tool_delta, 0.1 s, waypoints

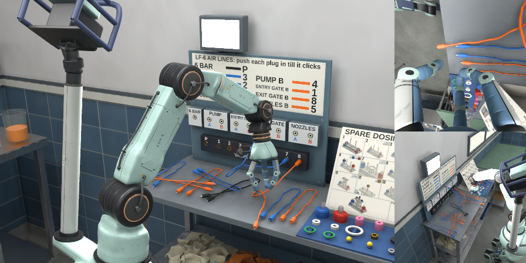R 215 695 1458, 10 96 -25, 88 3 47, 24, tips 0 -45 147, 6 3 146, -8 4 147. Base. Camera 1677, -1 32 95, 100 3 0

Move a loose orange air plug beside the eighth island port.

R480460516508484547499t500500500i499501499m501500499 B500500500
